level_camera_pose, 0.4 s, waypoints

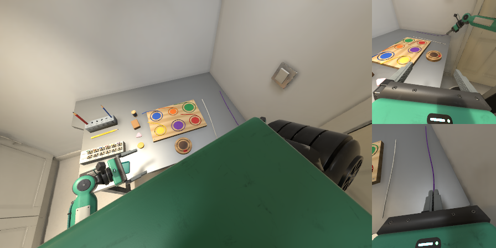R 378 696 412, -14 70 70, 98 0 20, 2. L -226 601 177, 78 32 53, 52 12 -84, 110. Base. Camera 1545, 0 84 55, 100 0 0
R595674353486570570598500520002 L444650294578532553552512416110 B500500500

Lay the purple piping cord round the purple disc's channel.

R587656360475565572595500533003
